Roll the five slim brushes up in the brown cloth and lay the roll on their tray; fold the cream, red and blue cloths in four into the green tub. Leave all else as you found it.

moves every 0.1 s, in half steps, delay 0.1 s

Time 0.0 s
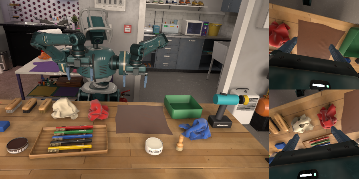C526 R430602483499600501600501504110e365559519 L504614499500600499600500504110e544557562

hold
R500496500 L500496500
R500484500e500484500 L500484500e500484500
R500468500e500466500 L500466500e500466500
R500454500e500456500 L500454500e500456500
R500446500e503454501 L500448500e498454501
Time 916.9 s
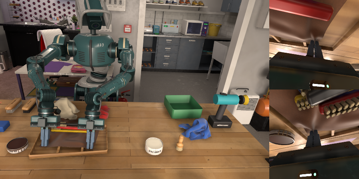C526 R409650407503589454600498504002e366588494 L457649405499587451600502502004e492595499

R484510498
hold
hold
R484512498
hold
hold
R484510498
hold
hold
hold
R484512498
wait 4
R486510497
hold
hold
hold
R484512498
hold
R484510498
hold
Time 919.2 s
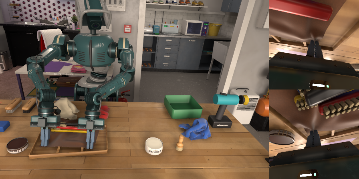C526 R408650407503589454600498504002e366588494 L457650405499587451600502502004e492595499

hold
R486508497 L511508500
R486506497 L509506500502498495500
R487504499 L509502500502496495500
R487500499501504506500 L509500500502496495500
R487498499 L507496501
R488496499498502505500 L507496501500498496500
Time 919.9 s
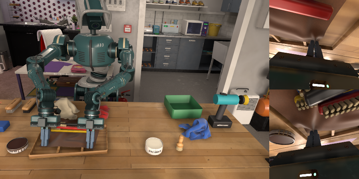C526 R408650407503589454600499504002e366587494 L457649406501587451600501503004e491594499

R491492495497502503500 L508494499498498495500
R492490492495502502500 L507492495496498495500
R495488489492502501500 L508490492495498498495
R494490487492502501500 L505490491493500499500
R494492487495502502500 L507494490490500498500
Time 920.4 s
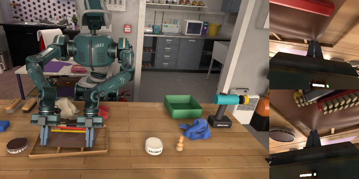C526 R408648406501587451600501503002e365586494 L457646405503586449600499504004e492593498

R494496487495500502500 L509498490492500497500
R494498487494500501500 L508500488493498499500
R494500485494502501500 L507500486493498499500
R492500486495502502500 L507502486493498499500
R494500487495502502500 L510502487492500497500
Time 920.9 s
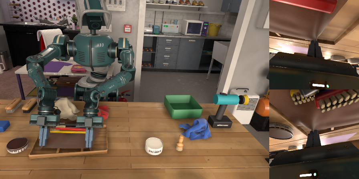C526 R408647403501584446600500503002e366587493 L457645402503582442600499504002e493594499

R494498487 L508500488492500497500
R493498488496502502500 L509500490495498498500
R492498492496500502500 L508500492496498500500
R493498494496500502500 L507500495
R493494499495502502500 L508496499497500497500
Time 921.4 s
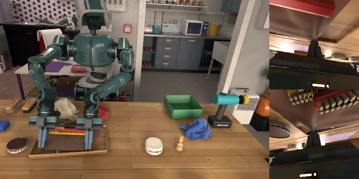C526 R409646400501582443600501503002e368587493 L457645399503578437600500504002e492594499

R493492503495502502500 L507492501
R493486505496502500500 L509486505497498499500
R492484506 L508484508
R492484506498502501500 L508486508
R493488505 L507488506
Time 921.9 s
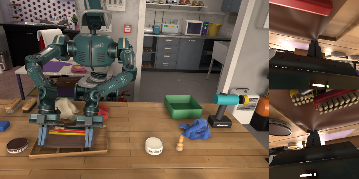C526 R409644401501580440600500503002e364586494 L457642400503576436600500504002e495593499

R493494503499500503500 L508492503
hold
hold
hold
hold
R494494501498502501500 L506494504498500496500
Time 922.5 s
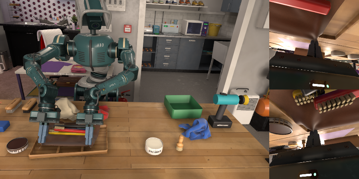C526 R409642402502579439600501503002e362585494 L457640401503576436600500504002e497593499

R493486505496502502500 L506488508497500497500
R493480510496502502500 L507482510496498500500
R494480511494502501500e477480503 L506478513496498500500
R495480513494502501500 L505476515495500498500e524484500
R496476515494502501500 L505476517495500498500
